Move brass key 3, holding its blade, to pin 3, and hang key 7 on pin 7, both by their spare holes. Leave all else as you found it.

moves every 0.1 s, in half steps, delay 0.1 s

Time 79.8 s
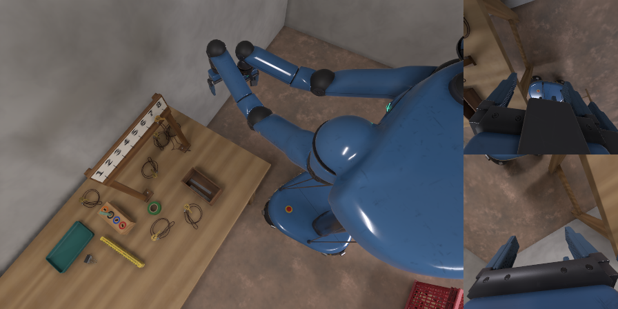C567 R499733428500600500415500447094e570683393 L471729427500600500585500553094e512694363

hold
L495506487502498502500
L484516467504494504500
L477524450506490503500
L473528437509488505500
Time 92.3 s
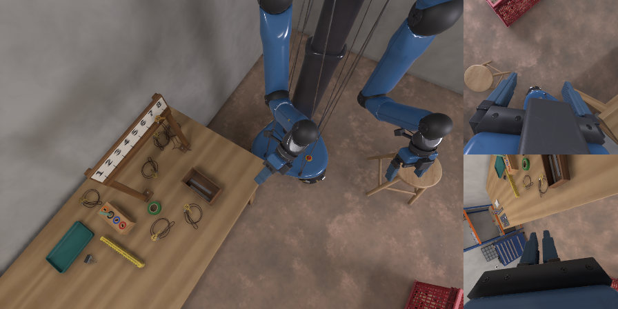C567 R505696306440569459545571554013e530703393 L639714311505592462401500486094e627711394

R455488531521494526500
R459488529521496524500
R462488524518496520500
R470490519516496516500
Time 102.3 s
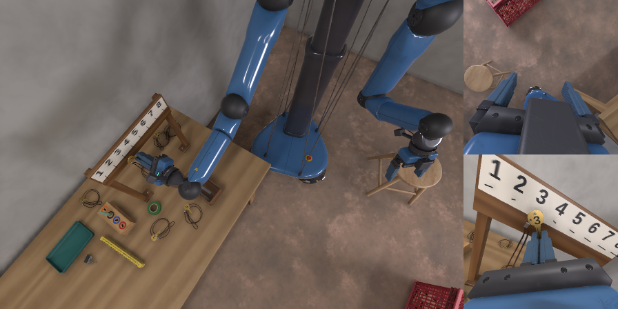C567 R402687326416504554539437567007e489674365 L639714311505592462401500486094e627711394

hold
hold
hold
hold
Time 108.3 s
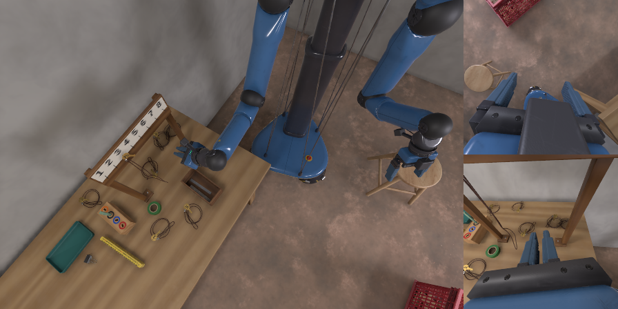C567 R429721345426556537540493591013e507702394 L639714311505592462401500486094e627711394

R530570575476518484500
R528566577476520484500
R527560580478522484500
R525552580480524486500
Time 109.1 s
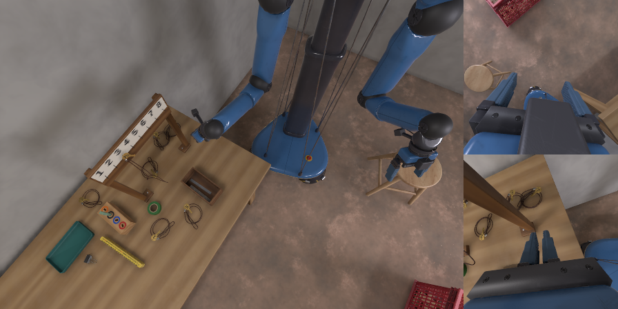C567 R439745379454582534570509571013e516710420 L639714311505592462401500486094e627711394

R511522567483530490500
R509516563483530492500
R506512560483530494500
R502510558485532494500
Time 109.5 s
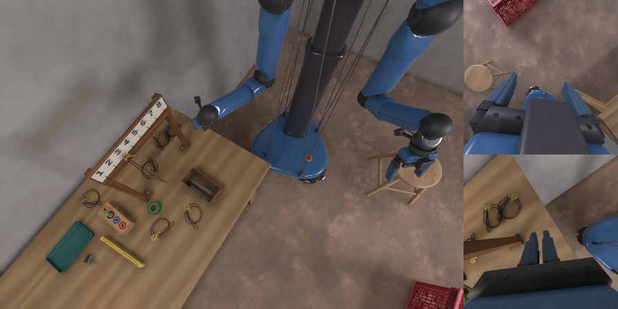C567 R441749394468589531585513551013e520711426 L639714311505592462401500486094e627711394

R496510553485532494500
R489508549485532496500
R481506546485532496500
R472504541485532496500
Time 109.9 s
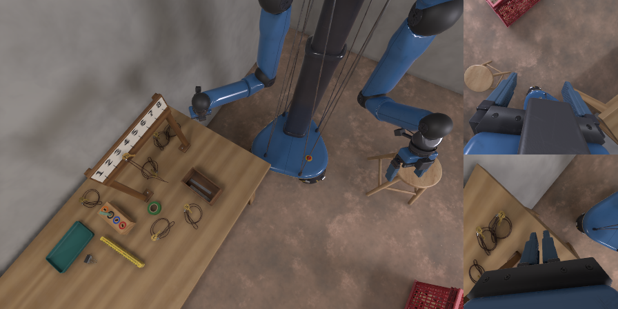C567 R438751405479594527595514527013e520711427 L639714311505592462401500486094e627711394

R461502532483530496500
R448500522481530496500
R436496507481528494500
R427494494479526492500
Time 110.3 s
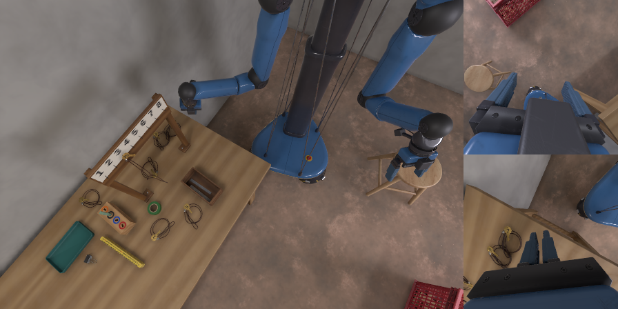C567 R427751410489598517599511502013e508709424 L639714311505592462401500486094e627711394

R422492484477524490500
R419490478477522488500
R419492476483516490500
R421500478489510493500
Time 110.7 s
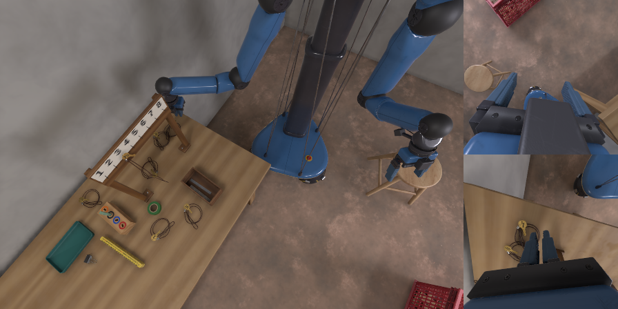C567 R409750405499600503599501485013e487703421 L639714311505592462401500486094e627711394

R436520483
R454540487
R477546490
R491540495
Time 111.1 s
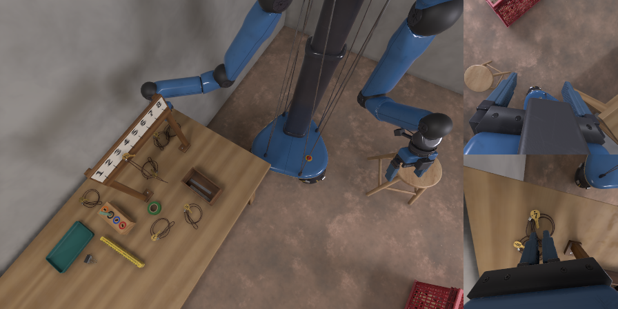C567 R399756402501600500598499483013e477697419 L639714311505592462401500486094e627711394

R498524498
hold
R502500500
hold
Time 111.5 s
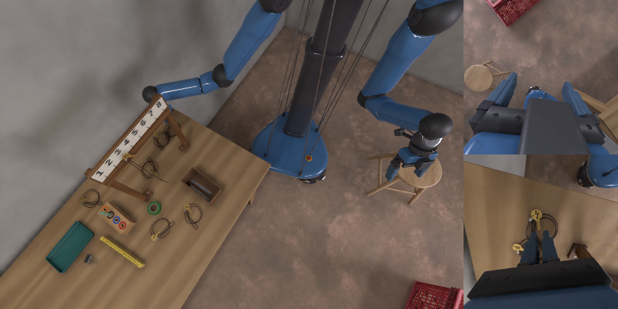C567 R398760402500600500599500483013e476696418 L639714311505592462401500486094e627711394

hold
R500500500
R500502500
R496516496
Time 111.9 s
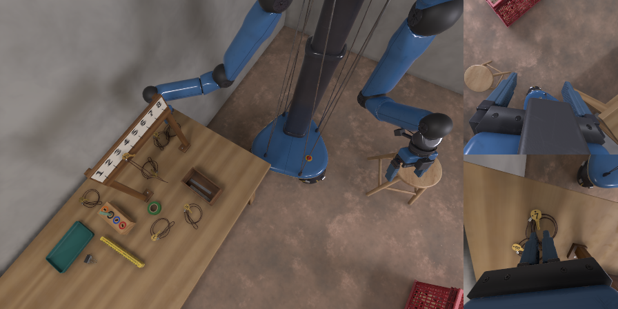C567 R398760402500600500599500483013e476697419 L639714311505592462401500486094e627711394

R493532493
R495542494498500500500
R496544496
R496538496
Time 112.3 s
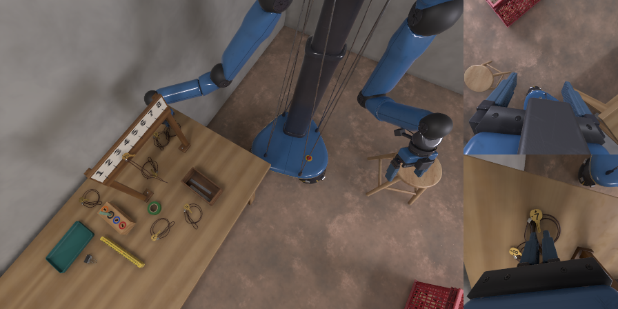C567 R397769400500600500599500483013e473695418 L639714311505592462401500486094e627711394

R498532498
R500526500
R500518500
hold
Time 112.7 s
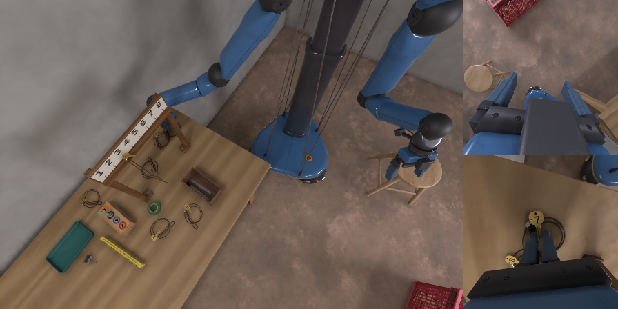C567 R397775400500600500599500483012e471693417 L639714311505592462401500486094e627711394

R502502500
hold
hold
R502502500500502500487
hold
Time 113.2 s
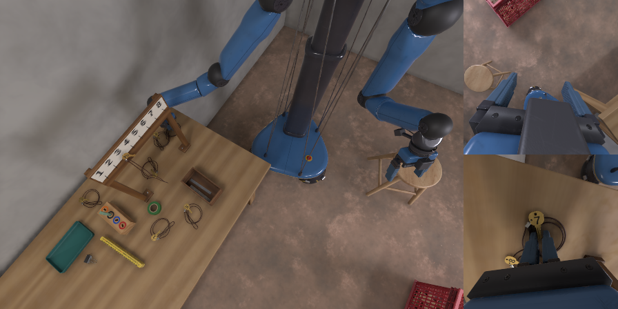C567 R397775400500600500598500483013e472694417 L639714311505592462401500486094e627711394

hold
hold
hold
hold
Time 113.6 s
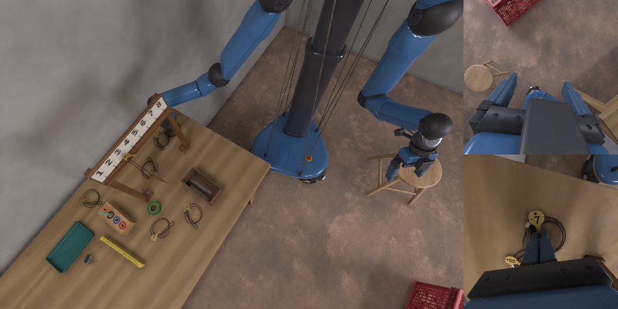C567 R397775400499600500598501482007e472694417 L639714311505592462401500486094e627711394

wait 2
R502494502
R504482504
R505470506
R509464505
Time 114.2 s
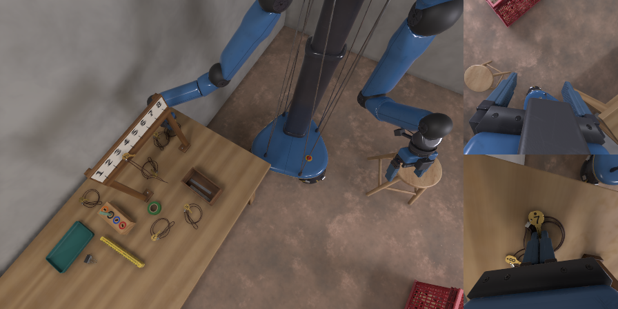C567 R397772401500600500598500482007e474695418 L639714311505592462401500486094e627711394

R513458507
R519452508
R531452511500498500500
R542454514502496502500
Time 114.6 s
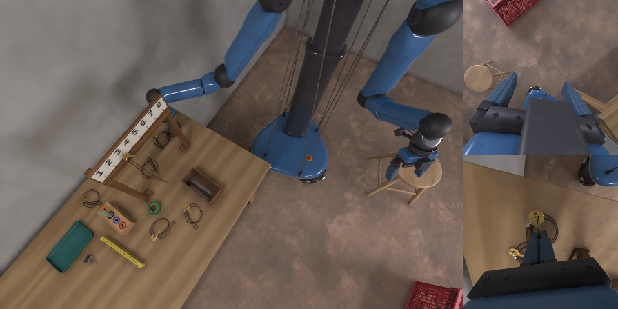C567 R401762402499600499598501482007e481699420 L639714311505592462401500486094e627711394

R544466513507490507500
R542480514511482513500
R546492515517476512500
R552500517521472508500
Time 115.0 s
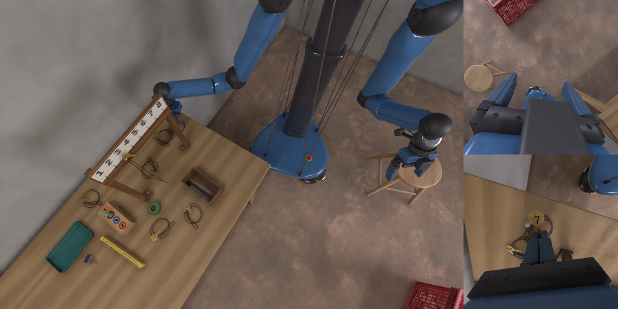C567 R410756406492600505599509493007e494706421 L639714311505592462401500486094e627711394

R554506516523472504500
R554510512522472502500
R551510511522472500500
R549508507522472498500
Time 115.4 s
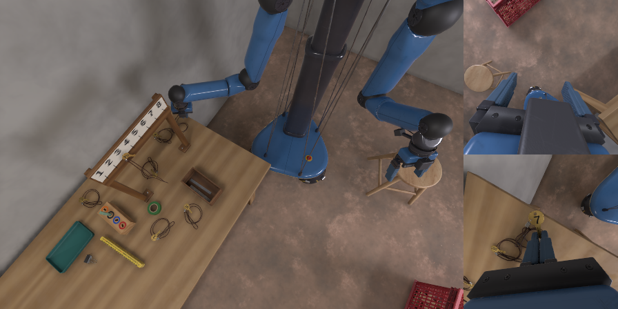C567 R422757409486597519598511516007e507709423 L639714311505592462401500486094e627711394

R546500499520470500500
R542490494518470502500
R535482486517470504500
R528476481517470506500
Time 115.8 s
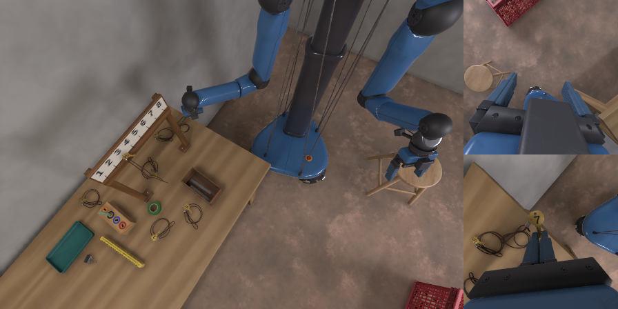C567 R432756408479593530591508540007e517711426 L639714311505592462401500486094e627711394

R520472476517468506500
R513468474517468506500
R509464473517470508500
R505462471517472510500
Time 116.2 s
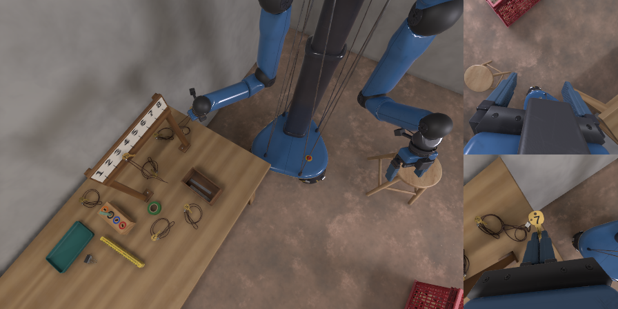C567 R436749403466587535578506562007e522711428 L639714311505592462401500486094e627711394

R501460470517472510500
R501458468519470508500
R498456466519472510500
R494454464521474512500
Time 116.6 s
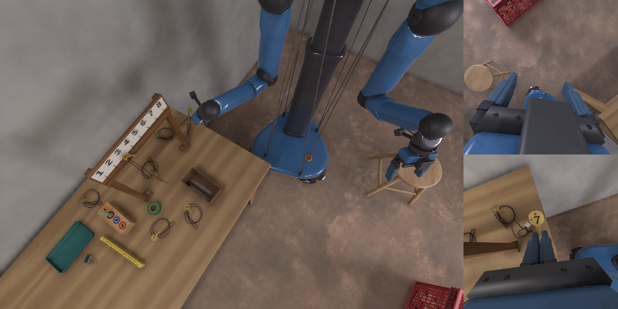C567 R437740396451579537562501578007e522711428 L639714311505592462401500486094e627711394

R492452465521474510500
R492452465521476510500
R492456467523480510500
R493458469521482510500
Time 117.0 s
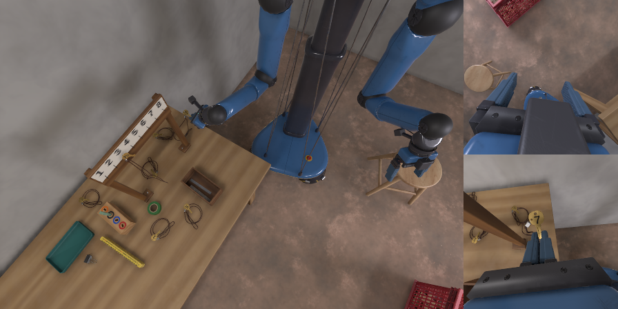C567 R436731389439569539548493588007e521711426 L639714311505592462401500486094e627711394

R493460471519484510500
R495464474519488508500
R496468478517490506500
R494472483513492507500
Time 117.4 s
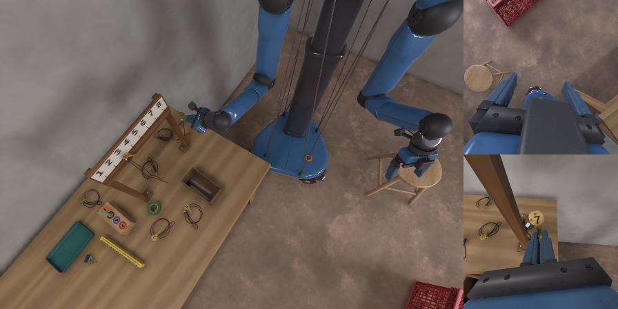C567 R434722382430558541538482591007e519710422 L639714311505592462401500486094e627711394

R497484488
R500496496502498502500
hold
R500500502
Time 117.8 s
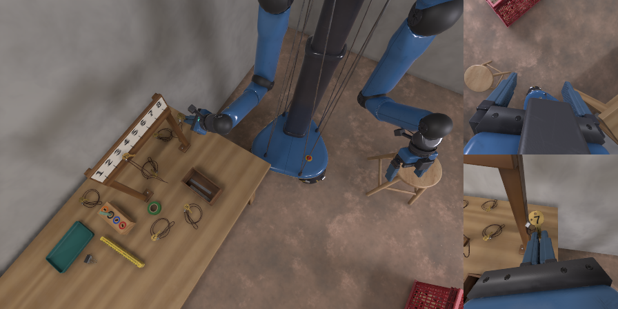C567 R434718379426553541535478591007e518710420 L639714311505592462401500486094e627711394

hold
hold
hold
hold
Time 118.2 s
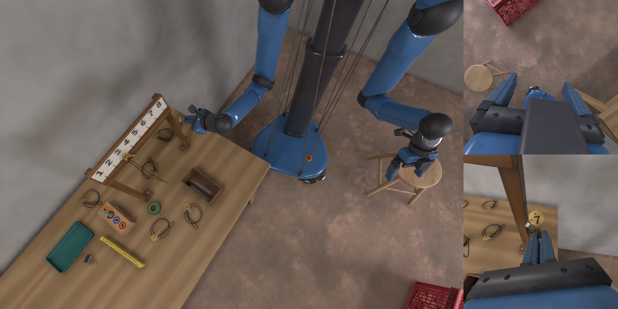C567 R434718380426553541535478591007e518710420 L639714311505592462401500486094e627711394

hold
hold
hold
hold
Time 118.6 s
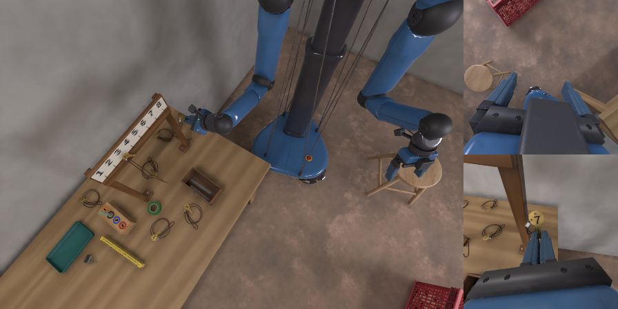C567 R434718380426553541535478591007e518710420 L639714311505592462401500486094e627711394

R499488490506498501500
R496476482512496503500
R495470476516494502500
R495466474519494504500
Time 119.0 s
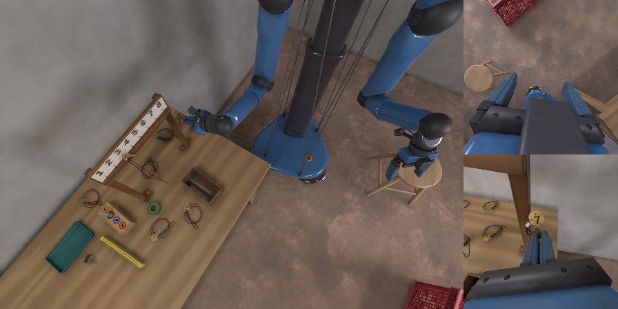C567 R433716378425550543534474590007e517710418 L639714311505592462401500486094e627711394

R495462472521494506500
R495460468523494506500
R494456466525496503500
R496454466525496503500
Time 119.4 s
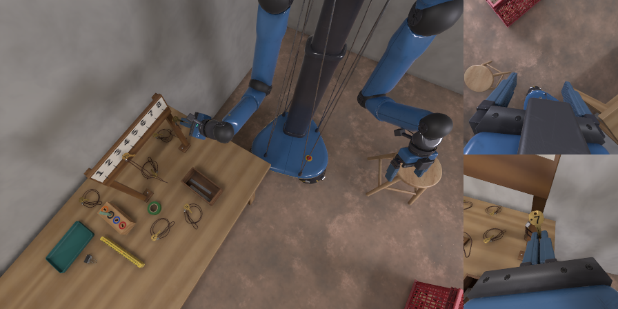C567 R432706370421539547531459586007e513708409 L639714311505592462401500486094e627711394

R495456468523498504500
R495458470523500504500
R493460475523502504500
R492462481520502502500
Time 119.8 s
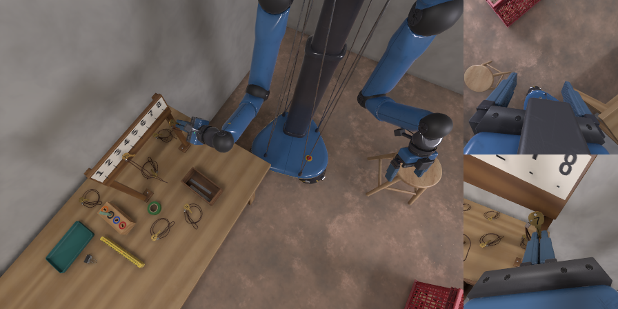C567 R431698364420529552531446578007e511706402 L639714311505592462401500486094e627711394

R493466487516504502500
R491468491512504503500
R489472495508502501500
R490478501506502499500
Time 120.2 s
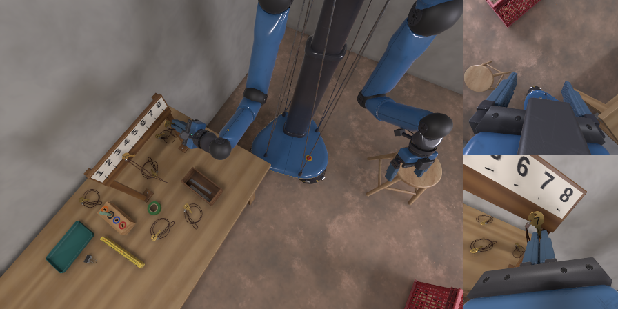C567 R429689360421520557534437569007e508703395 L639714311505592462401500486094e627711394

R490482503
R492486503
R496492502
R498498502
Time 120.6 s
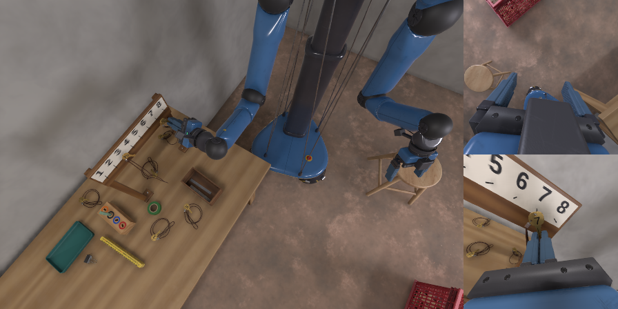C567 R427686361421519559535435568007e507702394 L639714311505592462401500486094e627711394

hold
hold
hold
hold
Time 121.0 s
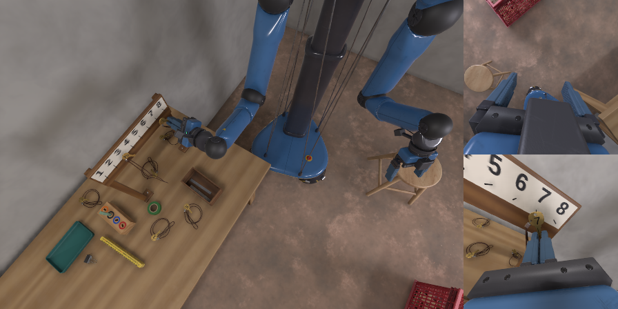C567 R427686361421519558535435568007e507702394 L639714311505592462401500486094e627711394

hold
R494500505
R491500509
R491500509
